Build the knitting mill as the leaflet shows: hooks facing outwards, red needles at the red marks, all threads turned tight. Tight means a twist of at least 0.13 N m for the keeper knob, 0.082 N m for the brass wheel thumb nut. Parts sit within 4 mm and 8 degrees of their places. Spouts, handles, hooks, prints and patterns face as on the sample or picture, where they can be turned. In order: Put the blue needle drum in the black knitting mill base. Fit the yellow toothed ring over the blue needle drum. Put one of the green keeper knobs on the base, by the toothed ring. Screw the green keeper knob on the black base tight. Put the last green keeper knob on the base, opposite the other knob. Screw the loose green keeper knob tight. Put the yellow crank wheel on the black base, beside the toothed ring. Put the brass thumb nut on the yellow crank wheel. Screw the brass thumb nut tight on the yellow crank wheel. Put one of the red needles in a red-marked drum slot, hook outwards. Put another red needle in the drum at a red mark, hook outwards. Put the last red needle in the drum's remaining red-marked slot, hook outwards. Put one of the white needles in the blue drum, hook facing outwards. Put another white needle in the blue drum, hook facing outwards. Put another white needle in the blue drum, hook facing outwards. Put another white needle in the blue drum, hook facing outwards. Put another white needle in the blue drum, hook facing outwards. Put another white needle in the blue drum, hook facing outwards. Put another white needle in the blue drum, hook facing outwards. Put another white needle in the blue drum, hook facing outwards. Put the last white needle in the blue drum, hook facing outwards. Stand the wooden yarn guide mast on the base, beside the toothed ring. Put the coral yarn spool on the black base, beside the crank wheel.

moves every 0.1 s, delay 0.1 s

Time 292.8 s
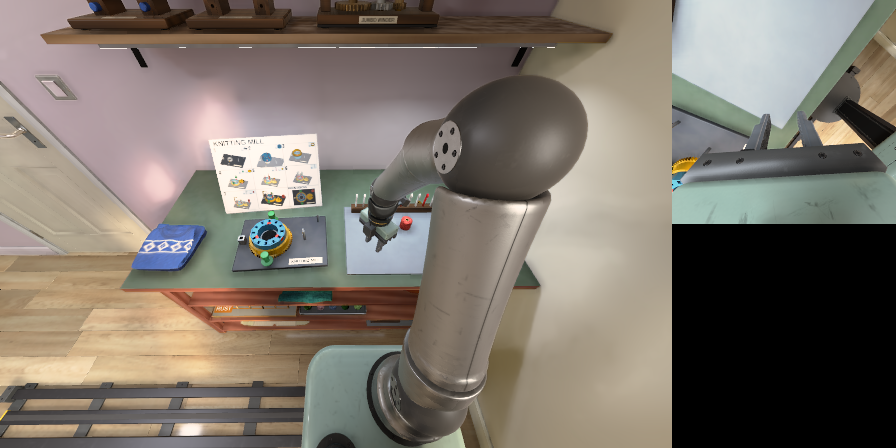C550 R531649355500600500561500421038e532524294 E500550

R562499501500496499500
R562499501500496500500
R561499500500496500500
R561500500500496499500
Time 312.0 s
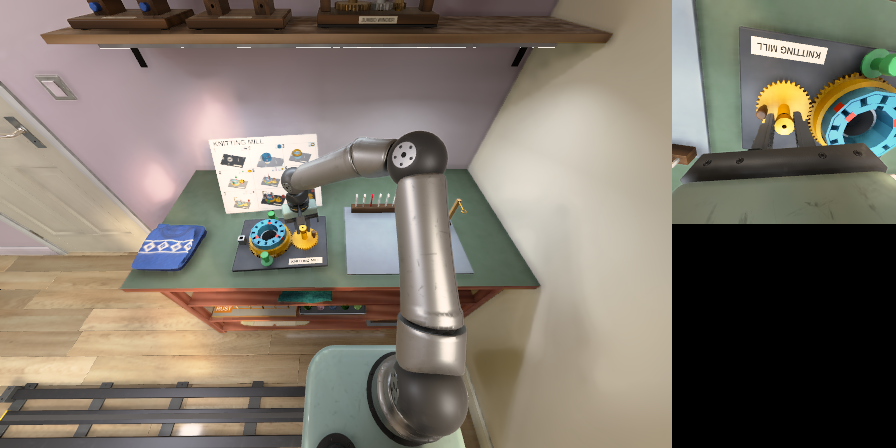C550 R467661378500600500404500471026e533556335 E500550

R498500501500542500500
R498500501500551500500
R498500502500553500500
R498500502500553499500
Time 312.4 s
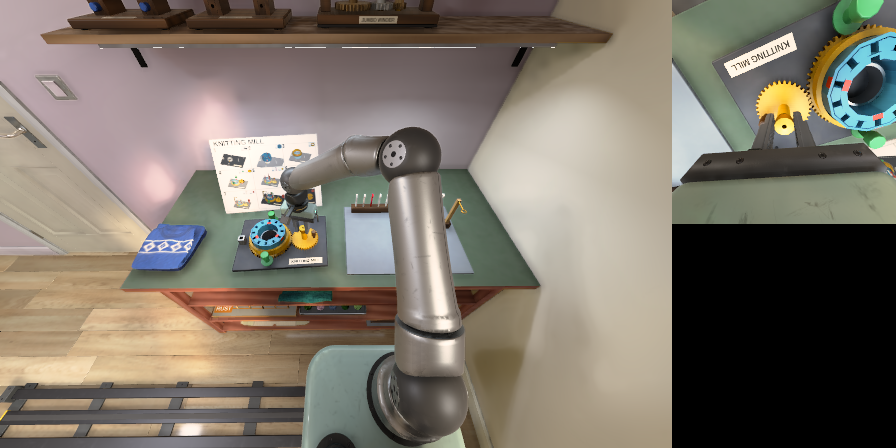C550 R467661378500600500405500531026e529553333 E500550

R498501503500553499500
R499501503500553500500
R499501503500553500500
R500501503500554499500
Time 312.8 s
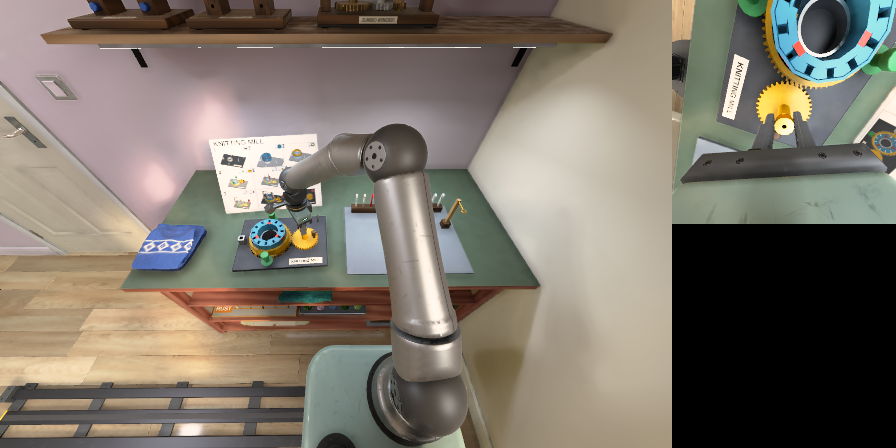C550 R466661379499600500457500590026e521550329 E500550

R501501503500553499500
R501501503500553500500
R502501503500553500500
R502501503500553499500
